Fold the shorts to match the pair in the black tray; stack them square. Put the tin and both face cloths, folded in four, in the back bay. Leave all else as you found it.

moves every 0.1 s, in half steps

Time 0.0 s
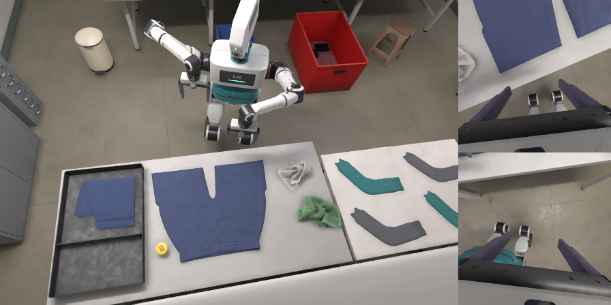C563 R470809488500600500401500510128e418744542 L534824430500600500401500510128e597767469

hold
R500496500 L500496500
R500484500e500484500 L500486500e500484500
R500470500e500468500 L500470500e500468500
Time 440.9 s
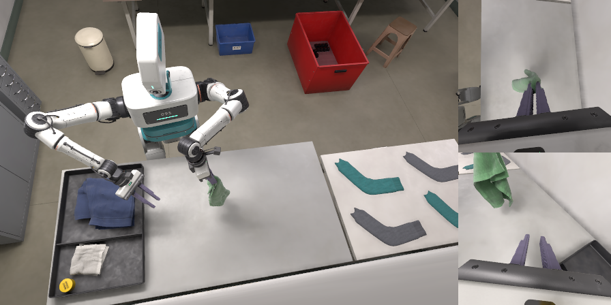C563 R433813339566567467455500411028e328735391 L498775354534594491527481406007e519724421

L497496503501472506500
L497498503499474507500
L500498503499474507500
L499498502499472507500
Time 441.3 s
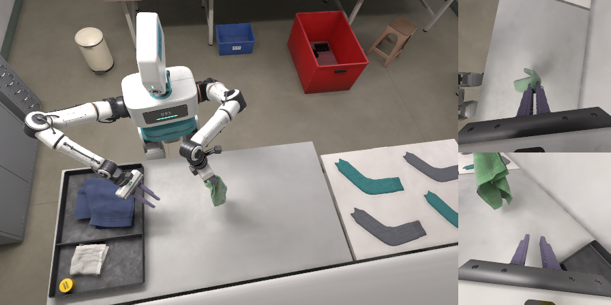C563 R433813339567567467455500411028e328734391 L498775354530595498548483414007e516724419

L497498500499472507500
L499496502498474509500
L499496502498474509500
L499496502499472507500
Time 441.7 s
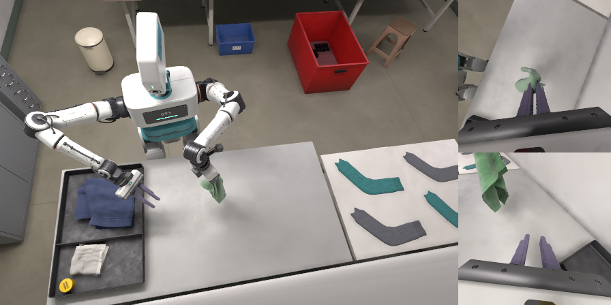C563 R433813339567567467455500411028e328734391 L498774355524597503566486426007e515725418

L497498500499472507500
L497496500499474507500
L499496502498474509500
L499496502498472509500
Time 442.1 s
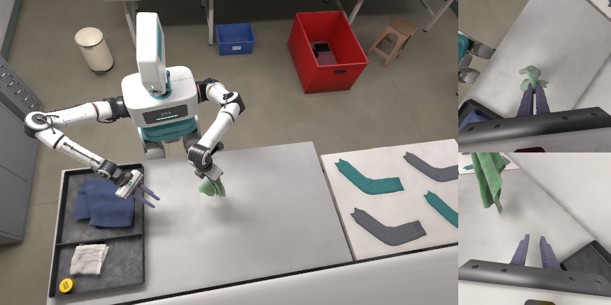C563 R433813339567567467455500411028e328734391 L497773355517598506580490441007e515725417

L497496500499472507500e496498502
L497496500498474506500
L498494499493474505500
L500492497493472505500
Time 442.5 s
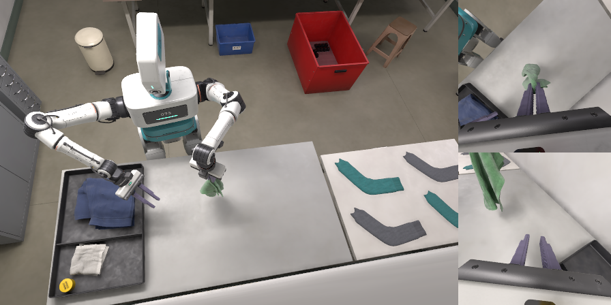C563 R433813339567567467455500411028e328735391 L497772355511599506591493460007e516725418

L498490496495472506500
L497490495495472506500
L499490494493474505500
L499490494493474505500
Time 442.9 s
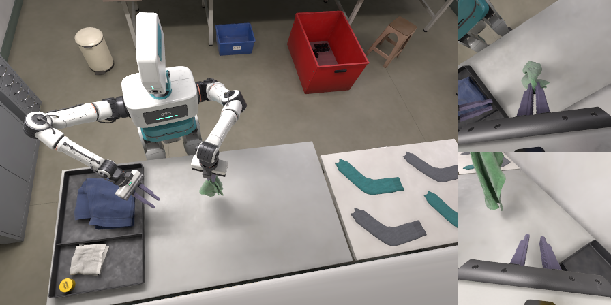C563 R433813339567567467455500411028e328735391 L496770354505600503598495480007e516724419

L499490494493472505500
L499490494493472505500
L498490496496472505500
L498490496496474505500
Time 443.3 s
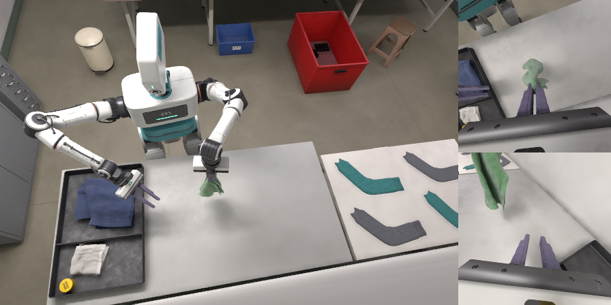C563 R433813339567567467455500411028e328735391 L496768352501600500600499501007e517723420

L498492496493474505500
L500492497493472505500
L501492498495472503500
L501494498497472500500
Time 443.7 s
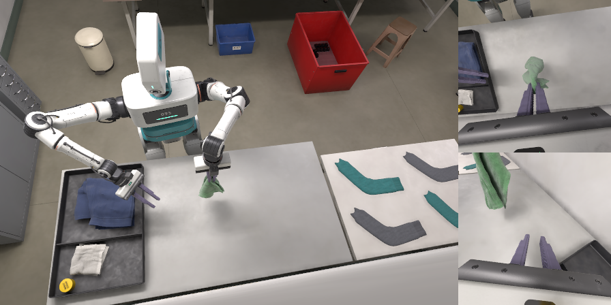C563 R433813339567567467455500411028e328735391 L496766352499600495597502522007e519722423

L498494499499472502500
L497494500499472502500
L498494499498472499500
L498494499498472499500
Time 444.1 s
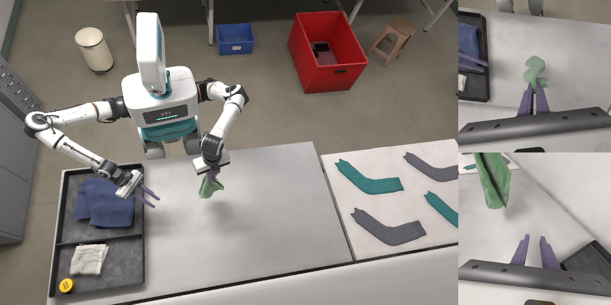C563 R433813339567567467455500411028e328735391 L496765352500600494590502543007e518721423

L497496500499472502500e492490506
L499496502499474502500
L497494500498474499500
L497496500498476499500
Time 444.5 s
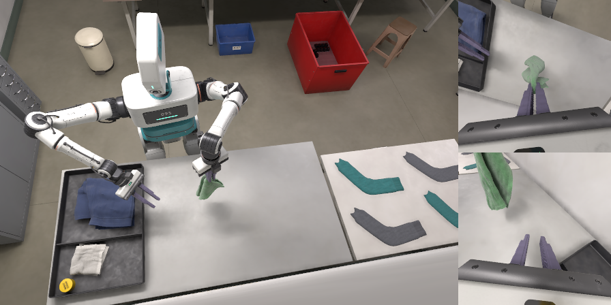C563 R433813339567567467455500411028e328735391 L495764352501600493580503560007e517719424

L498498499500480500500
L500498500500482500500
L497498500499484502500
L497498500497486500500
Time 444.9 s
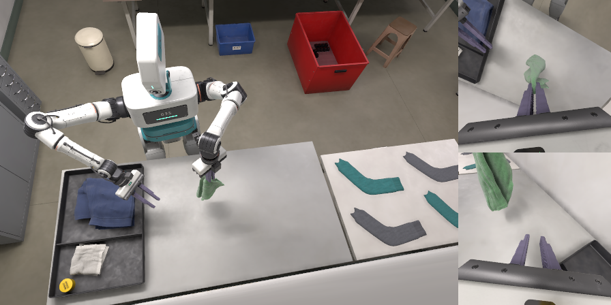C563 R433813339567567467455500411028e328735391 L495764352502600493571504571007e516718425

L499498502498488499500
L499498502500490500500
L500500500500492500500
hold
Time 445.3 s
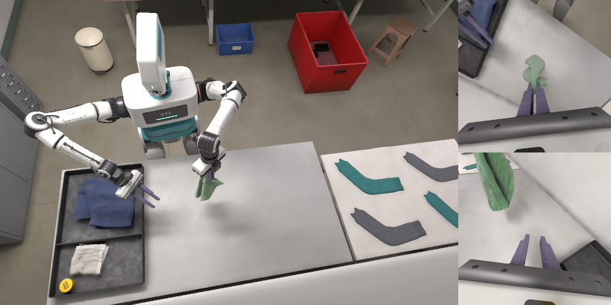C563 R433813339567567467455500411028e328735391 L495763352503600492566504575007e516718425

L500500500
hold
hold
hold
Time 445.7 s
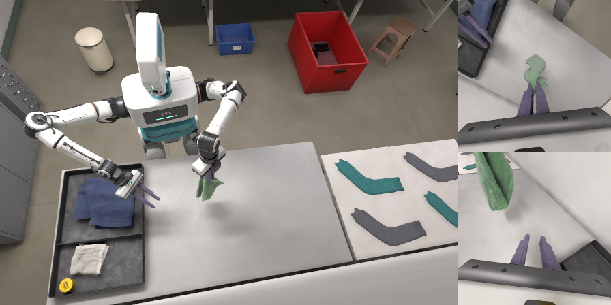C563 R433813339567567467455500411028e328735391 L495763352503600492566504575007e515718425

hold
R494498495499502502500
R483494483497504500500
R466490469496508502500
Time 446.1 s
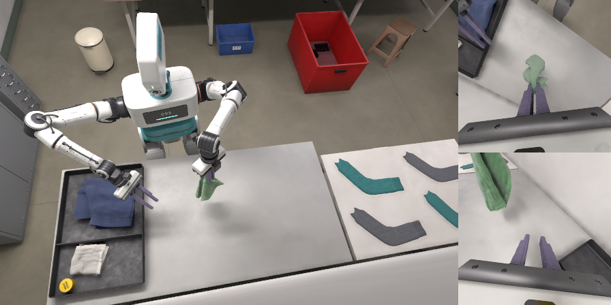C563 R431812336566567464453499412028e327735392 L495763352503600492566504575007e515718425

R445488457494512501500e470512524
R430484450493514499500e460516532
R418482445494516501500e454526537
R405486445494518501500e453536542
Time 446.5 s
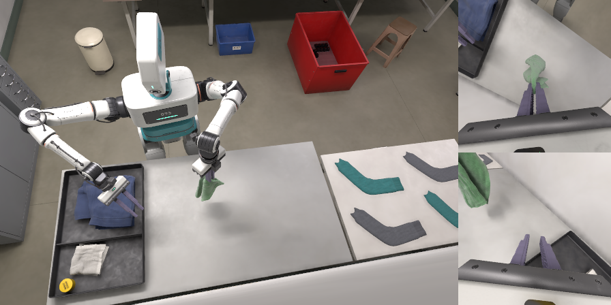C563 R414809325561565454443495418028e318739398 L495763352503600492566504575007e516717425

R400492451496518499500e450546545
R402498458498516496500e452558543
R412510469501512493500e455572538
R428522480503508490500e462584534
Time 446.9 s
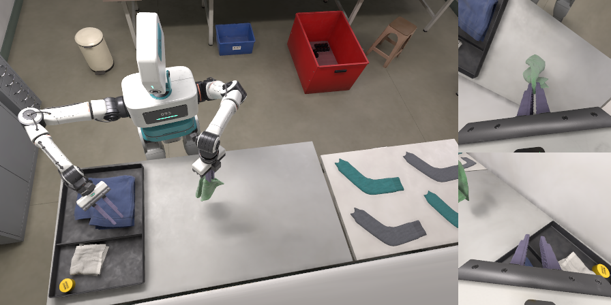C563 R394810317559562448435497424028e307753408 L495763352503600492566504575007e516718425

R452532492506500487500e474590522
R482538500506492484500e486594514
R512540510505486481500e498598499
R544538518505478481500e509604489
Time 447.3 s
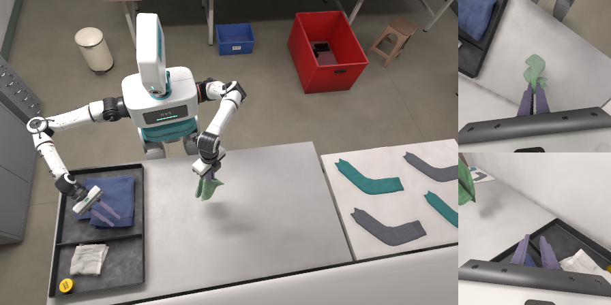C563 R392818318571555455442509419028e303775411 L495763352503600492566504575007e515718425

R573528524502470478500e523600475
R597518530498464477500e535590464
R610506536495460478500e544578456
R618494543492458478500e552570452
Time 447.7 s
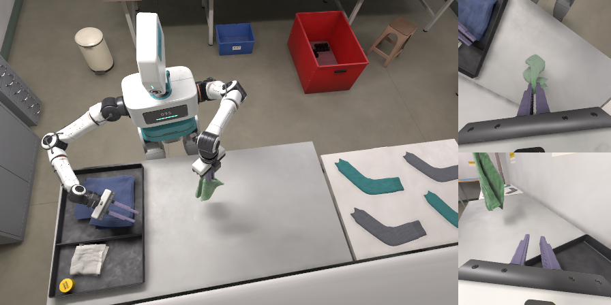C563 R414821325589541478469515406028e310795404 L495763352503600492566504575007e515718425

R618484548489458478500e556558450
R610476552487460481500e556542450
R600472551487462484500e555530452
R586472550489466485500e551520457
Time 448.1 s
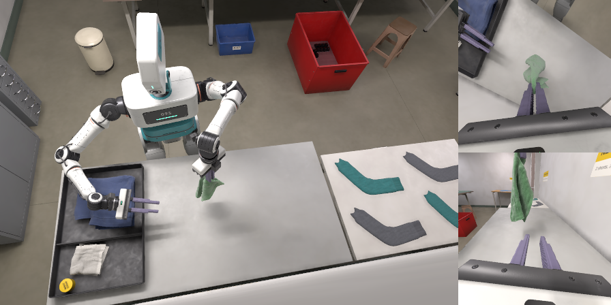C563 R438816337596527503501508400028e323806392 L495763352503600492566504575007e515718425

R571474546489472488500e545514464
R555478537490478490500e537510474
R540484527494484492500e527504480
R522490518495490496500
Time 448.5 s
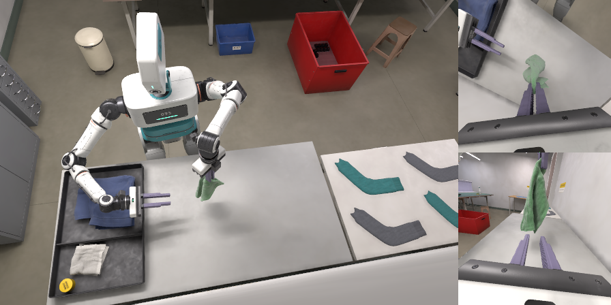C563 R449811344596521517517501401028e332808386 L495763352503600492566504575007e515717425

R508496506
hold
hold
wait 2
R504502501500498497500 L500498500500502500500
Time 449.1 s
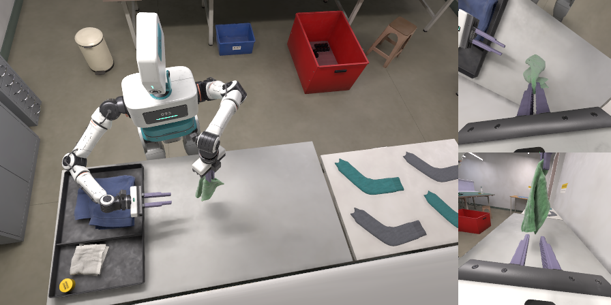C563 R450811344596521517518500402028e332808385 L495763352503600492566504575007e515718425

R512504502 L500498500500504500500
R518508500501496496500 L500500500500508500500
R524510499501496496500 L500498500500510500500
R528512500502496494500 L500498500502510501500
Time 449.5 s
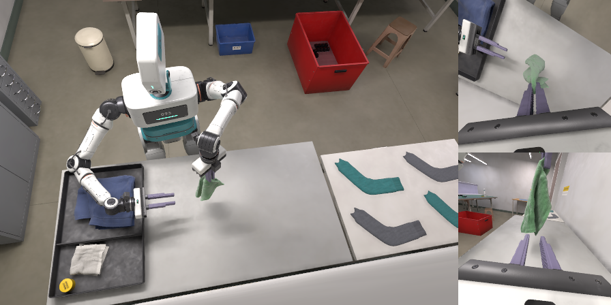C563 R454813344596517520521500402028e336811384 L495763352502600492570504571007e516718425

R528512500502496494497 L500498500502512501500
R528512500501496496500 L500498500500512500500
R528512500501496496500 L500498500500512500500
R528512500502496494500 L500498500500512500500
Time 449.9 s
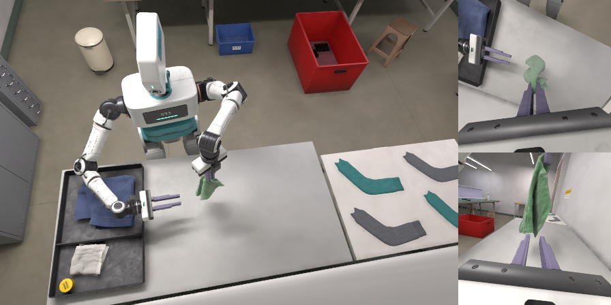C563 R461816344596513524524500403025e343814382 L495763352501600493577504564007e516718425

R528512500502496494500 L500498500500512500500
R528512500499496494500 L500498500500512500500
R529512503499496494500 L500498500500512500500
R529512503502496494500 L500498500500510500500
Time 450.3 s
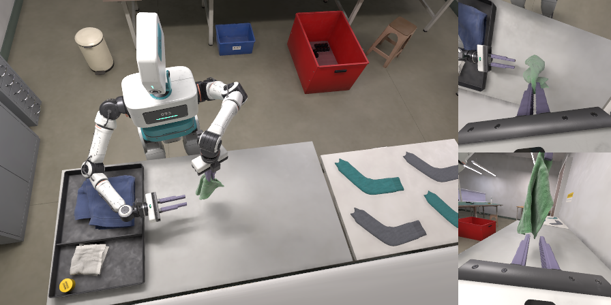C563 R467818345596508527528500404025e351818381 L495762352501600492582504557007e516719425

R528512500502496494500e532506493 L500498500500510500500
R527512499501496496500 L500498500500512500500
R524512499501496496500 L500498500500512500500
R520508501501496496500 L500500500500508500500
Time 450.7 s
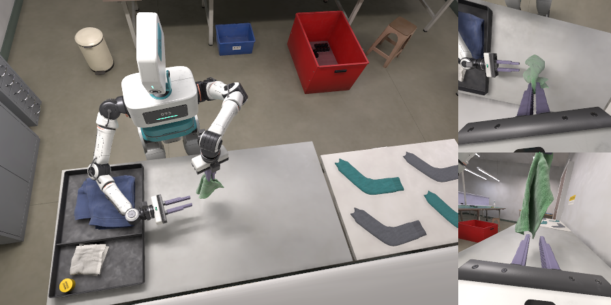C563 R473821345595504531531500405025e358819380 L495762352500600492587504550007e517719424

R514504499 L500500500500506500500
R506502499
R502502501500500500500
hold
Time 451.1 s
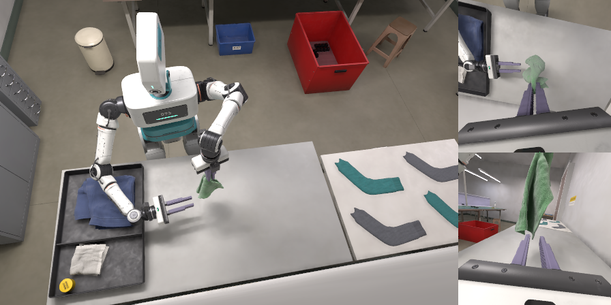C563 R474822345595503531532500405025e360820380 L495762352500600492588504548007e517719424

hold
hold
hold
hold
hold
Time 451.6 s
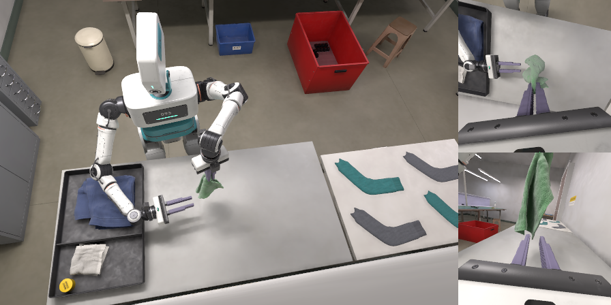C563 R474822345595503531531500405025e361820380 L495762352500600492587504548007e517719424

hold
hold
hold
hold
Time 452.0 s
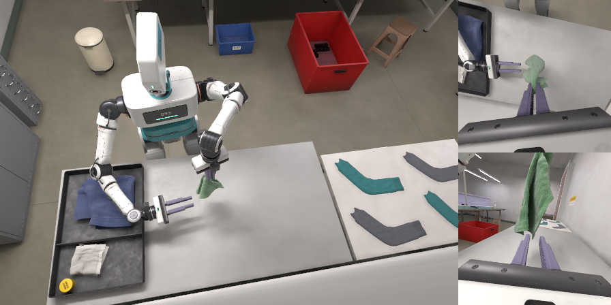C563 R474822345595503531531500405025e360820380 L495762352500600492587504548007e517719424

hold
hold
R509500502
R517500504
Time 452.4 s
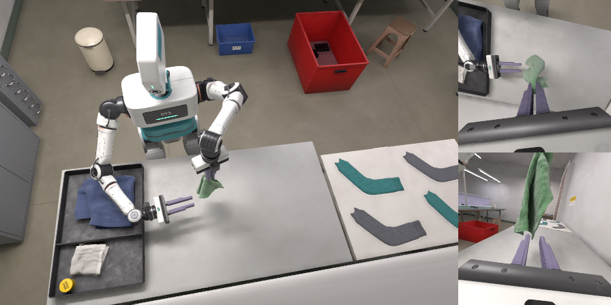C563 R475821345595503531531500405025e361820380 L495762352500600492587504548007e517719424

R528502507
R531504510
R532502511
R534502510
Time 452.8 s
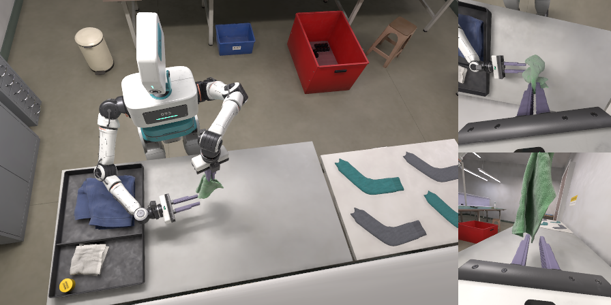C563 R482822347595503532532500405025e365821380 L495762352500600492587504548007e517719424

R535502511
R535502511
R534502510e519498495
R531504510e517498496
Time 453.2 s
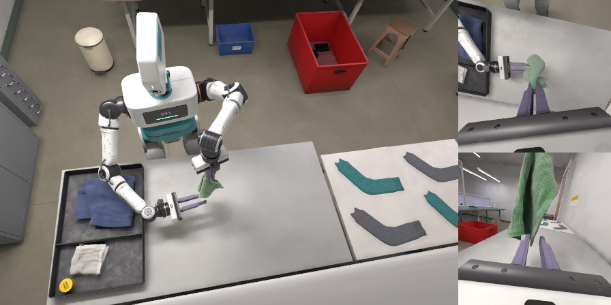C563 R490823349595503532532500405025e370821379 L495762352500600492587504548007e517719424

R526502509
R521500507
R510502503
hold
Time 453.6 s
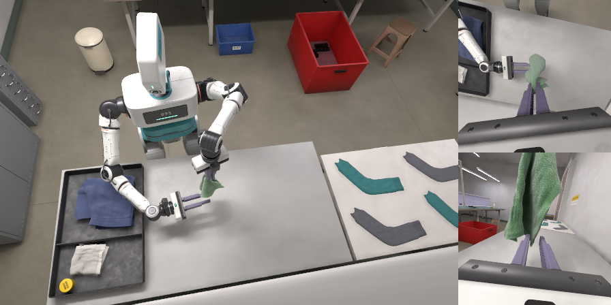C563 R494823351595503531531500405025e373821379 L495762352500600492587504548007e517719424

R500500500
R500500500500500500475
hold
R500500500
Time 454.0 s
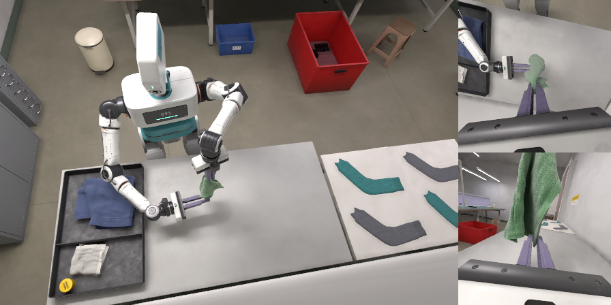C563 R494823351595503531531500405004e373821379 L495762352500600492587504548007e517719424

hold
hold
hold
hold
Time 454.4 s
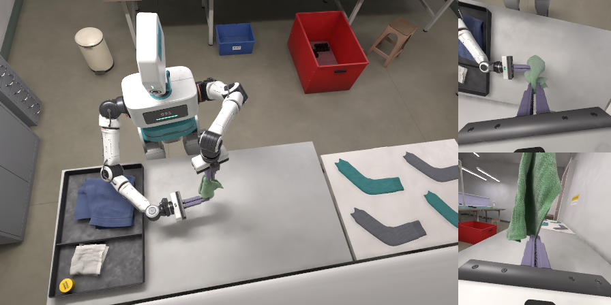C563 R494823350595503531531500405003e373821379 L495762352500600492587504548007e517719424

hold
hold
hold
hold
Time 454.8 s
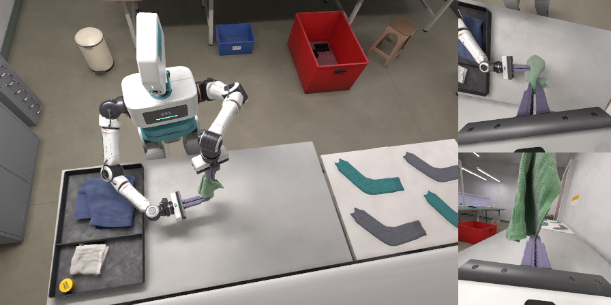C563 R494823351595503531531500405003e373821379 L495762352500600492587504548007e517719424

hold
hold
hold
hold
hold
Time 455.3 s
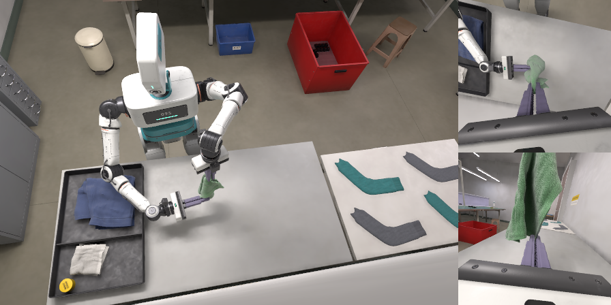C563 R494823350595503531531500405003e373821379 L495762352500600492587504548007e517719424

hold
R496496499500500503500 L502500501497502500500
R491492498498500506500 L506502502496504502500
R484490497495500509500 L512504502495506503500
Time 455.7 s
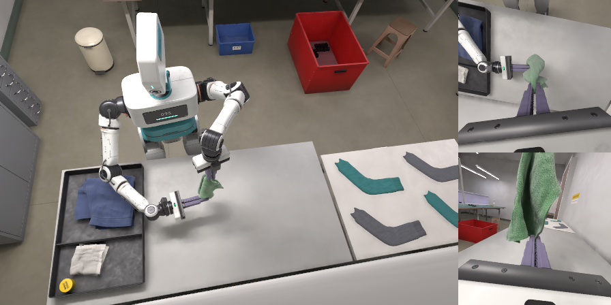C563 R492822350595507531531500405003e372820378 L496762352499600490588505546007e519719426

R480488496495502512500 L513506500493508502500
R477484494494502516500 L514508501492510504500
R474480494493500518500 L516510503489510504500
R469478493492500522500 L520512504489512504500
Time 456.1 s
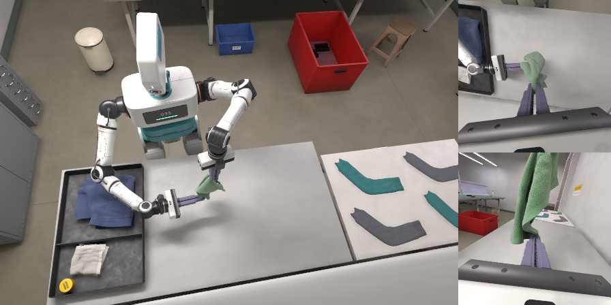C563 R487818349593520530530499405003e365815375 L499764352496598483591511539007e526719430

R467476493491500524500 L520512504488514505500
R465474492491500526500e468436473 L520516504485516506500
R465472492490500528500 L520518504485516506500
R468472492489502530500 L517518504485516506500
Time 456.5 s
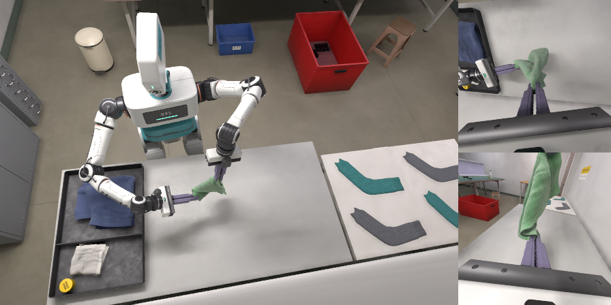C563 R479812347587541527530498405003e358801369 L503768353489596473595518526007e537722437

R469472493489502530500 L516520503485516506500e543518536
R471472494487500528500 L516522503485518506500
R471472494486500527500 L515522504485518506500
R472472493487500525500 L513524503484518507500
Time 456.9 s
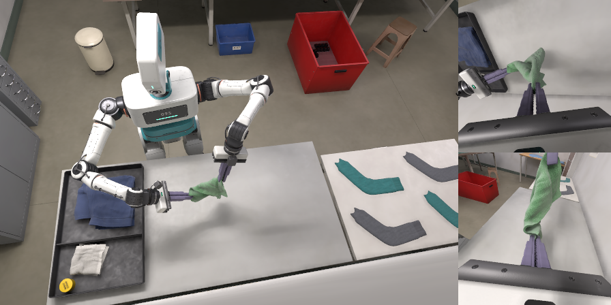C563 R473806346577560521529495405003e357788365 L507773354481591464596525511007e547728445

R472470493487498525500 L513524503484518507500
R474470494486498527500 L512528505485516506500
R474470494486498527500 L512530505485516506500
R475472495486498527500 L509528505484518507500
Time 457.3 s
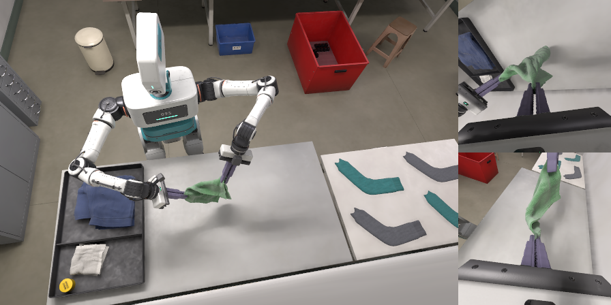C563 R466799344563576515532492406003e359776363 L509779355471585456595530495007e555736451

R478472495486498527500 L507530504484518507500
R481470495486500527500 L507532504483516504500
R482470493486500527500e531440500 L505532504483516504500
R485472496484498526500 L500530503484518507500
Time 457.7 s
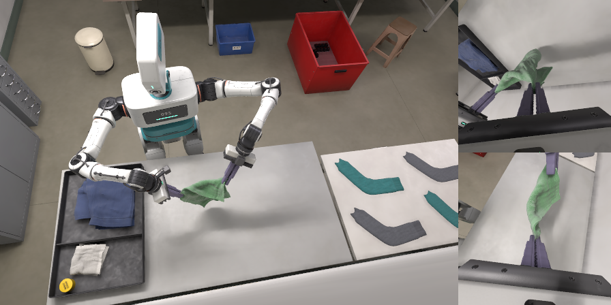C563 R462793343546589506535488407003e366764362 L510786355462578450592532479007e562745458

R490472497484496526500 L499532502484518507505
R493472496484494526500 L494534501482518506500
R494472498484492526500 L493536499482518506507
R494472498482492524500 L492538501484518507500
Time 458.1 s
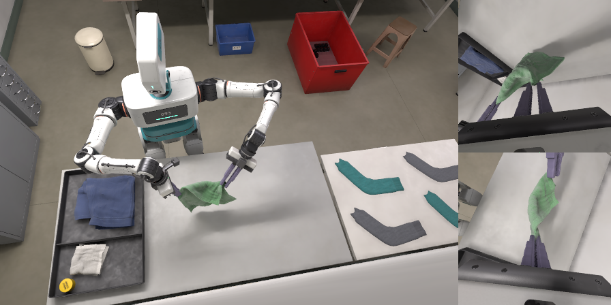C563 R461786343527596497542485410003e375753364 L509794355451569447587532462014e565754462

R493472496482492524500 L489540501484520507506
R493472496485492524500 L489538501482520506500
R495472496485492524500 L490538500482518506506
R494474498482492524500e541452523 L489538501482518506500
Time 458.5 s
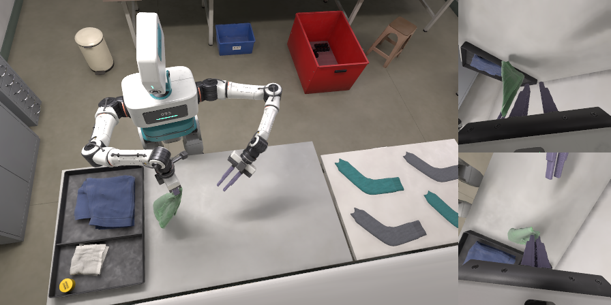C563 R459780342509599486550483415003e385744367 L507802356440559446578530445026e567762464

R494474498482492524500e534444531 L492534501482518506504
R494474498484492523500e533448532 L493530502482520506500
R497476497484490523500e533454532 L493528502482520506500
R497478497484490523500e535458534 L497526503482520506500
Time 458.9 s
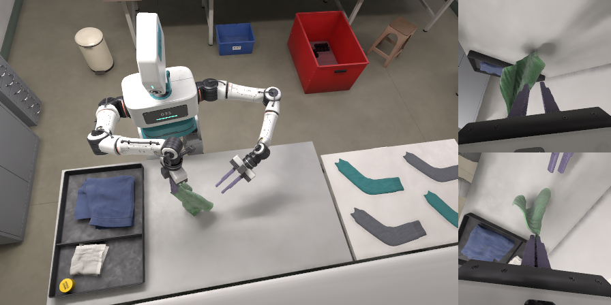C563 R458775341493596474559483421003e392733374 L505809356429549449568525431030e568769464

R500476500484490523500e535460536 L500520503481520508500
R502478501482488522500e530464535 L502518504481520508500
R502480501482488522500e529466537 L503518505482520506500
R500486500485490519500e526472532 L506518505482520506500
